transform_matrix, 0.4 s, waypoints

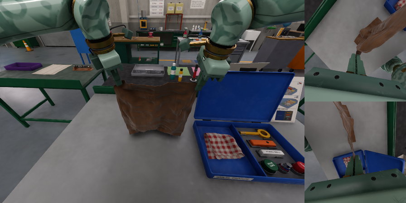R 496 -132 385, 25 5 -97, 97 2 25, 2. L 494 157 393, 25 -5 -97, -80 -57 -18, 2. Base. Head 4 38. Camera 146 7 582, 78 6 -62, 7 -100 0
right matrix: -0.032 0.968 0.250 0.496 0.998 0.019 0.052 -0.132 0.046 0.251 -0.967 0.385; gripper: 0.002
left matrix: 0.544 -0.801 0.250 0.494 -0.818 -0.573 -0.054 0.157 0.186 -0.175 -0.967 0.393; gripper: 0.002
base: 0.000 0.000 0.000
head: 0.073 0.667

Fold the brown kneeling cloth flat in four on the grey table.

right matrix: -0.025 0.991 0.131 0.410 0.999 0.019 0.045 -0.135 0.043 0.132 -0.990 0.352; gripper: 0.000
left matrix: 0.559 -0.819 0.134 0.407 -0.821 -0.569 -0.053 0.155 0.119 -0.080 -0.990 0.361; gripper: 0.000
head: 0.073 0.669
